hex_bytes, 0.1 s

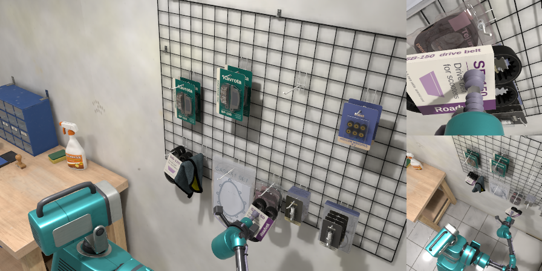R 174 828 950, 57 7 82, 21 -97 -7, 0. Camera 2042, 0 49 87, 100 0 0

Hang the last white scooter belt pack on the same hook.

9227CB807800800800FFF
